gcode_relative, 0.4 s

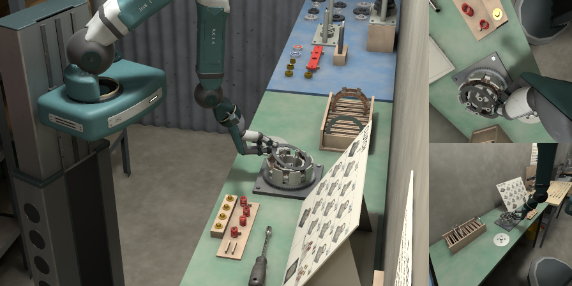R 395 304 97, 75 61 -26, -27 -9 -96, 0, tips 16 42 124, 16 54 126, 6 45 63. Base. Camera 1182 -1097 1041, -50 71 -50, 83 56 -2

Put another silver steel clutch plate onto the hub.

G91 G1 X-1.6 Y-1.1 Z-6.4
